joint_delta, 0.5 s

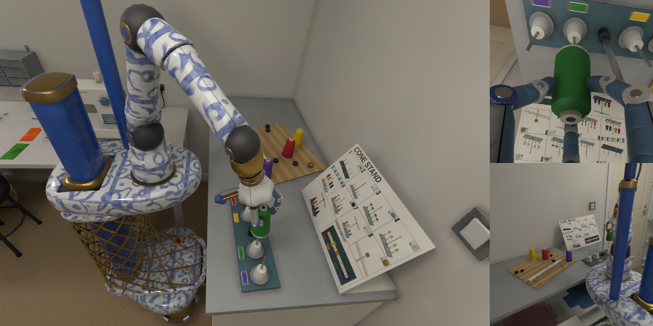R joints 51 12 6 112 17 45 -126, 412 -279 1071, 31 1 -95, 32 94 11, 39, tips 0 -27 146, 24 13 146, -24 13 146. Torso joints 577. Base. Camera 274 -671 1603, 13 74 -66, 99 -10 9

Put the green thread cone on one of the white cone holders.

R479575498508471445525485t500511496i484490492m514493494
